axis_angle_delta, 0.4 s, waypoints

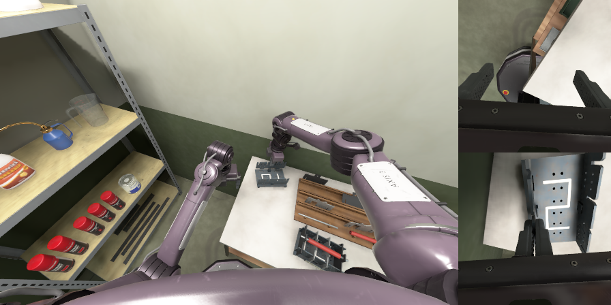R 615 -269 785, 0 0 -100, -100 5 0, 3. L 443 1 883, 0 0 -100, 0 -100 0, 110. Base. Camera 135 -7 1452, 65 -4 -76, -6 -100 0

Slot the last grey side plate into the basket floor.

right position: 0.0 -0.1 -2.0; rotation: -0.61 0.77 0.18 0.1; gripper: 0.0
left position: 0.0 0.0 0.0; rotation: -0.62 -0.79 0.02 0.1
base: 0.0 0.0 0.0
